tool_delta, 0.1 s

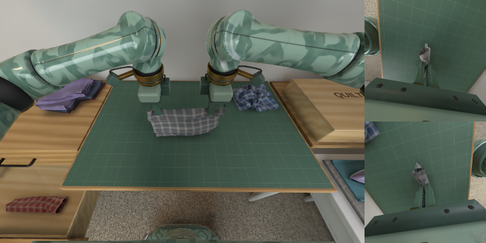R 91 313 297, 0 100 7, -1 7 -100, 3. L -77 315 296, 0 100 6, 0 -6 100, 6. Base. Head 0 52. Camera 1282, 0 78 62, 100 0 0

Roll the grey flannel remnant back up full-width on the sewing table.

R501486515500500500502 L500514515500500500500 E500500
